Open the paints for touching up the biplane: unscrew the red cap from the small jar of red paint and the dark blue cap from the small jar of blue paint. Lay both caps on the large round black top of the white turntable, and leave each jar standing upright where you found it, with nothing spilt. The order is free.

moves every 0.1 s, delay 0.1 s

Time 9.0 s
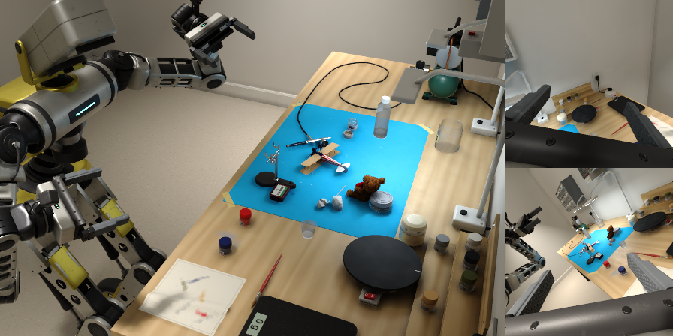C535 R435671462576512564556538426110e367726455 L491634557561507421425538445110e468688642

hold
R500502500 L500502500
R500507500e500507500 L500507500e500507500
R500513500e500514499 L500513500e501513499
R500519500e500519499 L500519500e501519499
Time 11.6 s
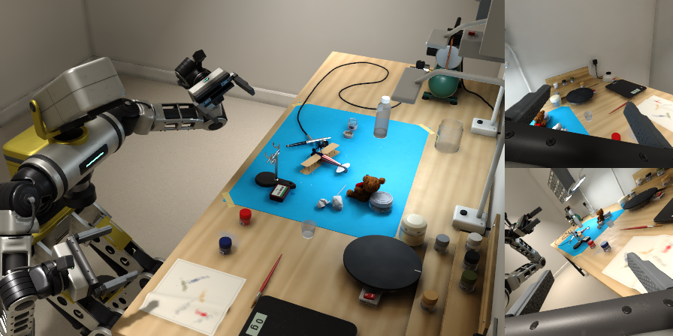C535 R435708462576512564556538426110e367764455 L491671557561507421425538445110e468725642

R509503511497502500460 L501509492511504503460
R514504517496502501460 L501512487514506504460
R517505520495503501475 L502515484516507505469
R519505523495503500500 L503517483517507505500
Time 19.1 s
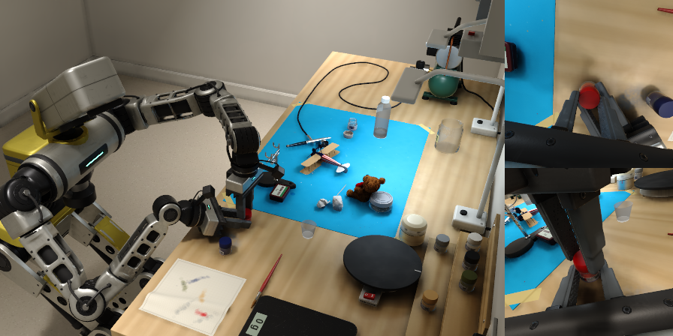C535 R499738525588537529532500405029e405763478 L498732525500600499463499407029e474685593

L502500501501446500500
L502500501501447500500
L502500502502447500500
L501500502502446500500e496491497
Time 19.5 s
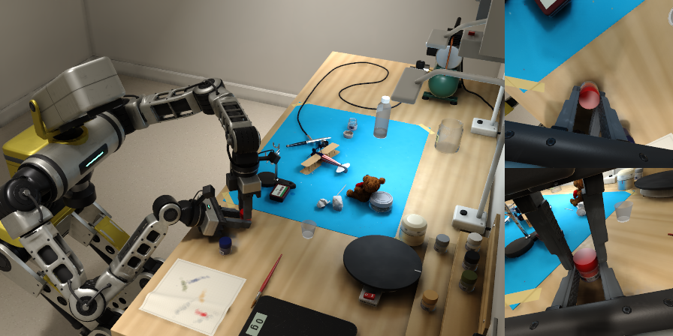C535 R499738525588537529532500405029e405763478 L498732524500600498542499409029e474683593

L501500502502446500500
L501500502502446501500
L501500502501458501500
L500500502501480501500
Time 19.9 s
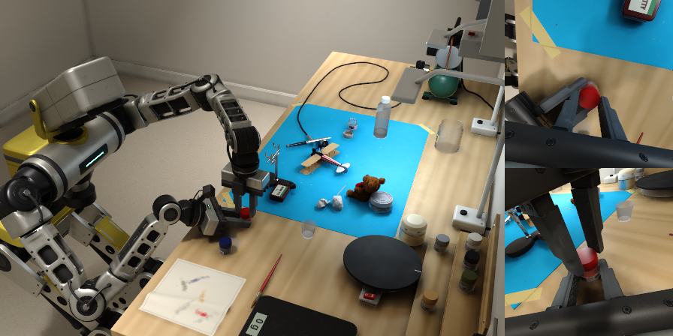C535 R499738525588537530532500405029e405763478 L498732524500600499594499466029e472680592

hold
hold
L500500502501500501510
hold
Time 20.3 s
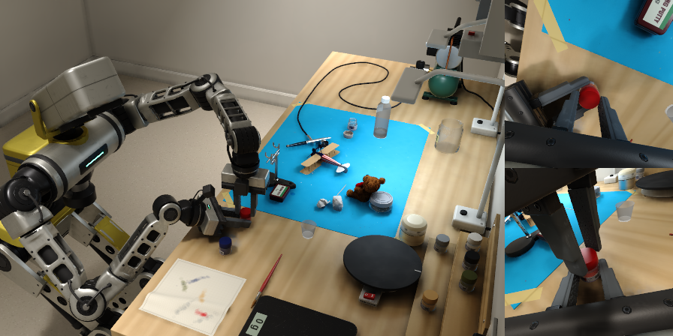C535 R499738525588537530532500405029e405763478 L498732524500600499597499476029e472679592

hold
hold
L499501499500504500500
L500500499500522500500
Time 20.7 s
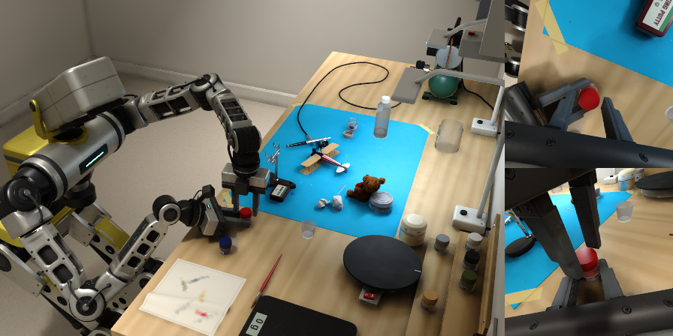C535 R499738525588537530532500405029e405764478 L498732525500600500597500475039e472679592

L500500500500541500500
L500500500500549500500
L500500500500551500500
L500500500500551500500
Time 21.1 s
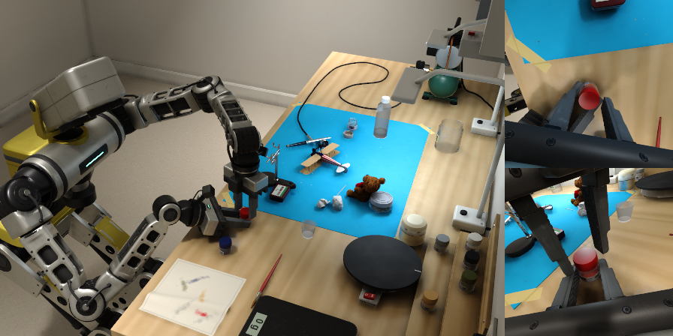C535 R499738525588537530532500405029e405764478 L498732525500600500566500425039e473681592

L500500500500551500500
L500500500500551500500
L501500500500551500500
L500501500500551500500
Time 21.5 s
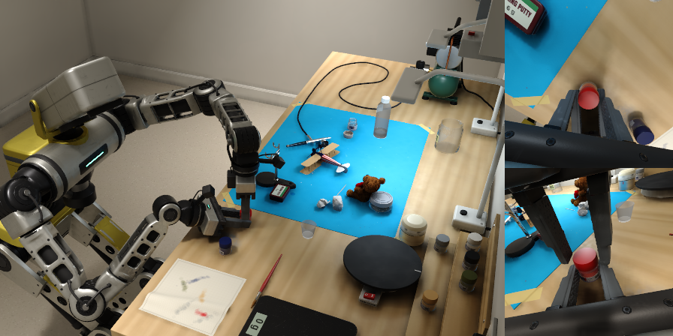C535 R499738525588537530532500405029e405764478 L498732525500600500494500400039e474684592

L500500500500551500500
L500500500500551500500
L500500500500551500500
L500501500500551500500e500500500
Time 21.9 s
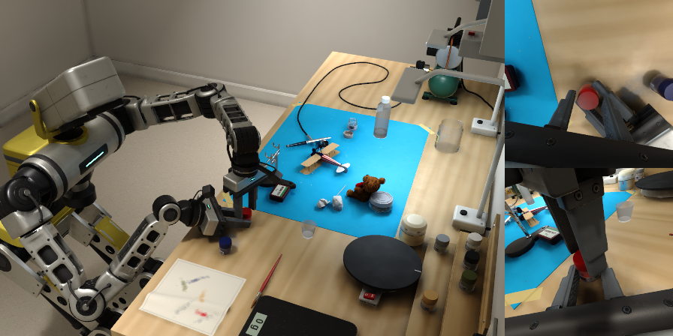C535 R499738525588537530532500405029e405764478 L498732525500600500426500433039e475686592

L500500500500551500500
L500500500500551500500
L501500500500551501500
L501500500500551501500
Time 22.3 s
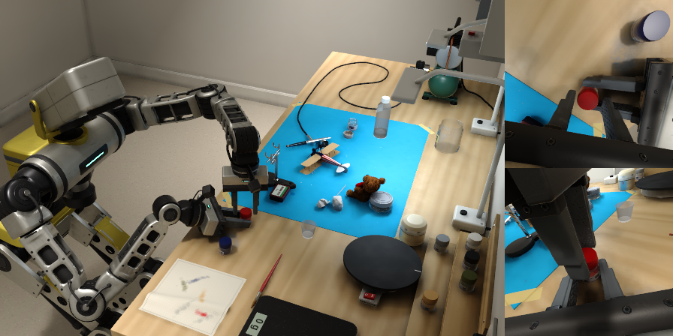C535 R499738525588537530532500405029e405764478 L498732525500600500400500504039e475687592

L500501499500551500500
L500501500500551500500
L500500500500551500500
L500500500500551500500
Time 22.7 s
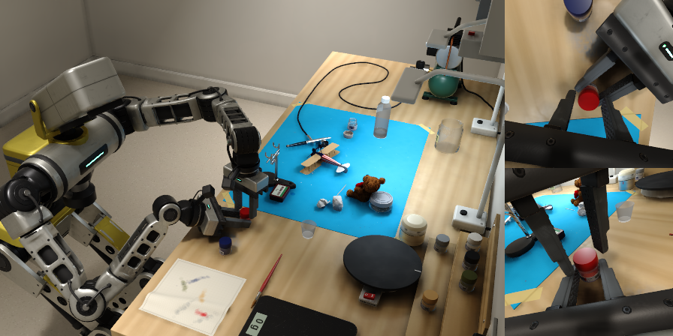C535 R499738525588537530532500405029e405764478 L498732525500600500431500573039e475689592

L500500500500551500500
L500500500500551501500
L500500500500551500500
L500500500500551500500
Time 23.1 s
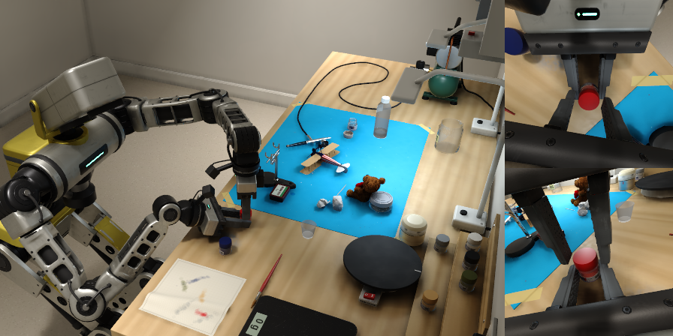C535 R499738525588537530532500405029e405764478 L498732525500600500502500600039e476691592

L500500500500551500500
L500501499500551500500
L500502500500548500500
L500501500500530500500
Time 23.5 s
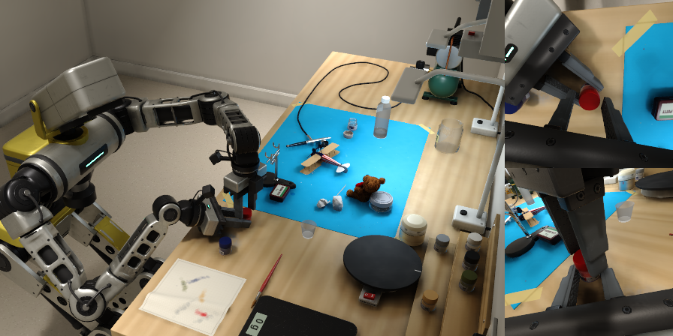C535 R499738525588537530532500405029e405764478 L498732525500600500571500571039e476692592

hold
hold
hold
L500500500500500500460
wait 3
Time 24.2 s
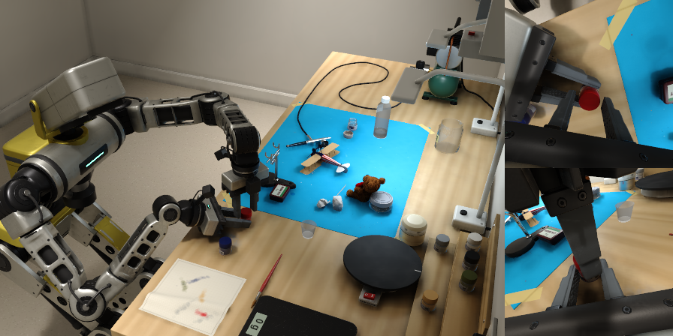C535 R499738525588537530532500405029e405764478 L498732525500600500582500557039e476692592

hold
hold
hold
hold
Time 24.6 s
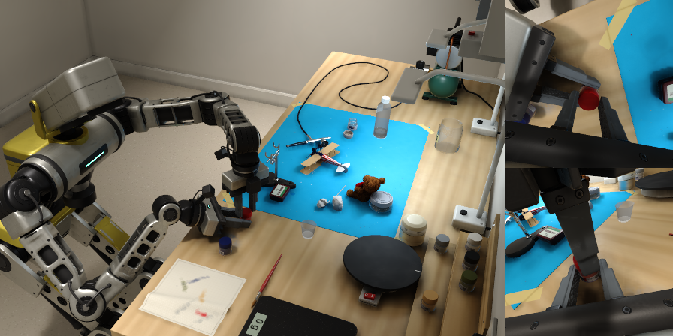C535 R499738525588537530532500405029e405764478 L498732525500600500582500557030e476692592

L500501499500493501500
L500501499500480501500
L500501499500467500500
L500500499500457500500e499495501
